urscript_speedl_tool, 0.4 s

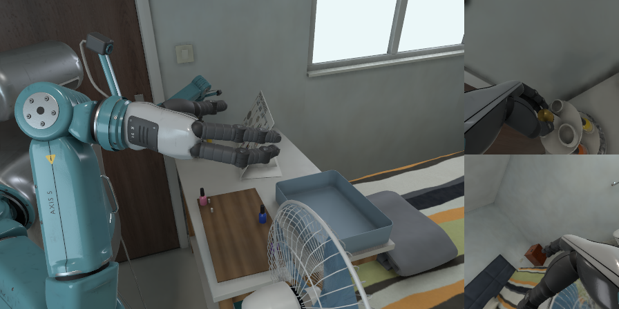R 4 164 365, 84 18 51, 51 6 -86, 96, tips 15 -12 123, 21 106 124, 4 106 125. L -197 611 1439, -1 100 3, 50 3 -87, 24, tips 15 -27 125, 24 -66 125, 6 -66 126. Base. Camera 805, -3 50 87, 100 5 0

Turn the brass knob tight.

speedl(in_tool([0.000, 0.000, 0.000, 0.00, 0.00, 0.00]), a=5) # right
rq_move(0) # right
set_thumb([0.000, 0.000, 0.000]) # right
set_index([0.000, 0.000, 0.000]) # right
set_middle([0.000, 0.000, 0.000]) # right
speedl(in_tool([-0.002, -0.001, -0.001, 0.00, 0.02, 0.58]), a=5) # left
rq_move(238) # left
set_thumb([0.002, -0.024, -0.007]) # left
set_index([-0.003, 0.009, -0.002]) # left
set_middle([0.000, 0.007, -0.004]) # left
set_base([0.000, 0.000, 0.000])
